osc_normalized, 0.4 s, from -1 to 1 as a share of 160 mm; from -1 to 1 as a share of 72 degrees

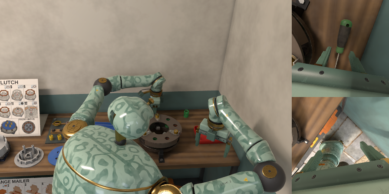R 462 -194 201, 1 0 -100, 18 -98 0, 110. L 641 263 57, -3 4 -100, 73 68 0, 52. Base. Camera -340 -542 991, 63 55 -55, 67 -74 2

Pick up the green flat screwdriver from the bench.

[0.000, 0.000, 0.000, 0.000, 0.000, 0.000, -1.00, -0.006, 0.012, -0.250, 0.000, 0.000, 0.000, 0.05, 0.000, 0.000, 0.000]
